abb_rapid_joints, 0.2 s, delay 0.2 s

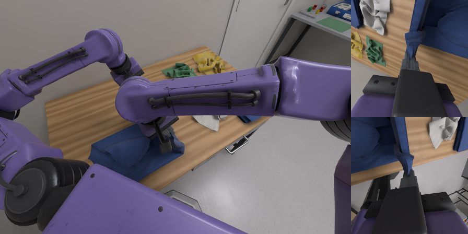R joints 127 -12 81 97 -35 -102 80, 315 129 1071, 25 -18 -95, 77 -56 31, 5. L joints 103 85 89 124 -52 -99 -56, 447 311 1071, 25 -18 -95, -78 55 -30, 5. Torso joints 780. Base. Head 22 56. Camera 116 27 1484, 52 21 -83, 37 -93 0
T_ROB_R: MoveAbsJ [127.2,-12.2,81.0,96.7,-35.1,-101.8,80.0], vmax, fine, tool0;
T_ROB_R: g_MoveTo 4.6;
T_ROB_L: MoveAbsJ [103.5,85.3,89.3,123.5,-52.4,-98.8,-56.2], vmax, fine, tool0;
T_ROB_L: g_MoveTo 4.5;
Set_torso [780.2];
Set_base [0.0,0.0,0.0];
Set_head [21.9,56.1];

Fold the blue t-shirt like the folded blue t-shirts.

T_ROB_R: MoveAbsJ [127.8,-11.5,80.4,97.3,-34.3,-101.9,80.6], vmax, fine, tool0;
T_ROB_R: g_MoveTo 2.9;
T_ROB_L: MoveAbsJ [103.5,83.3,89.1,122.9,-52.9,-98.2,-56.4], vmax, fine, tool0;
T_ROB_L: g_MoveTo 2.3;
Set_base [0.0,0.0,1.3];
